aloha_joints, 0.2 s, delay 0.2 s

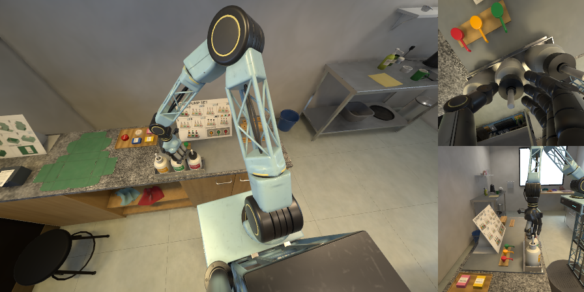R joints 0 42 43 117 -46 40 -161, 536 322 175, 0 0 -100, -58 -81 0, 50, tips 0 -38 176, 30 34 178, 0 35 178, -30 35 178. Torso joints 659. Base. Camera 10 185 940, 56 -15 -81, -26 -97 0
[-0.001, 0.732, 0.751, 2.043, -0.804, 0.690, -2.805, 0.33, 0.000, -0.038, 0.176, 0.030, 0.034, 0.178, 0.000, 0.035, 0.178, -0.030, 0.035, 0.178, 0.659, 0.000, 0.000, 0.000]

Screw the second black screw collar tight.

[-0.058, 0.698, 0.671, 2.044, -0.723, 0.651, -2.508, 0.22, 0.000, -0.031, 0.175, 0.030, 0.031, 0.178, 0.000, 0.032, 0.177, -0.030, 0.032, 0.177, 0.659, 0.000, 0.000, 0.000]
